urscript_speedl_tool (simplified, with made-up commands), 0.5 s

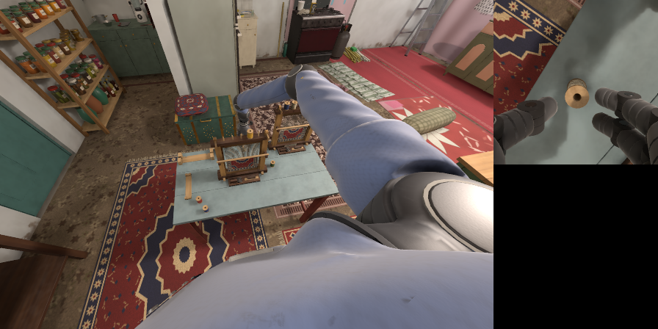R -21 907 869, 0 100 0, 66 0 -75, 39, tips 0 -32 177, 15 30 178, -15 30 178. Base. Head -23 53. Camera 994, 0 81 59, 100 0 0

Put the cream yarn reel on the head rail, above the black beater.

speedl(in_tool([0.001, -0.001, 0.034, 0.00, 0.00, 0.00]), a=5)
rq_move(189)
set_thumb([0.000, 0.000, 0.000])
set_index([0.000, 0.000, 0.000])
set_middle([0.000, 0.000, 0.000])
set_base([0.000, 0.000, 0.000])
set_head([0.00, 0.00])
